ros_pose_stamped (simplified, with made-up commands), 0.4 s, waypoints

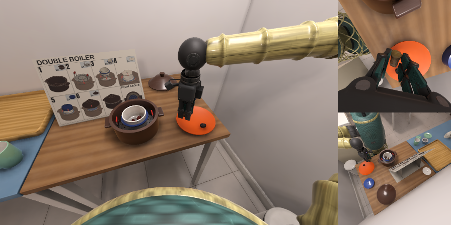R 506 -76 104, 0 0 -100, 92 -40 0, 28. Head -1 44. Camera 132 -2 464, 72 -1 -69, -1 -100 0
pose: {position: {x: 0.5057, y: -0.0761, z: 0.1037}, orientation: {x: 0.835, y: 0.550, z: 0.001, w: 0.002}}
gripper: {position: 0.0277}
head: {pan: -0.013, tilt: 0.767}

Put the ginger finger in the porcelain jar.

pose: {position: {x: 0.5073, y: 0.0844, z: 0.1331}, orientation: {x: 0.795, y: 0.606, z: 0.001, w: -0.002}}
gripper: {position: 0.0244}
